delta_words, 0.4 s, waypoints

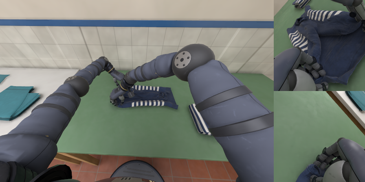R -125 502 369, 2 100 1, -98 2 -19, 18, tips 15 27 125, 21 59 126, 4 60 126, -13 62 122, -28 64 109. L -131 503 544, 6 100 -2, -94 6 34, 14, tips 15 -32 125, 21 -58 126, 4 -63 125, -13 -64 121, -27 -66 109. Head 7 46. Camera 520, 0 71 70, 100 0 0

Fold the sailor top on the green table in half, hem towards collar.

R right 4 down 6 near 1 tipnear 1 close 11t500502500i500489499m500491499r500492500l500494500 L down 5 away 1 tipnear 1 close 14t500493500i500509500m500504501r500506500l500508500
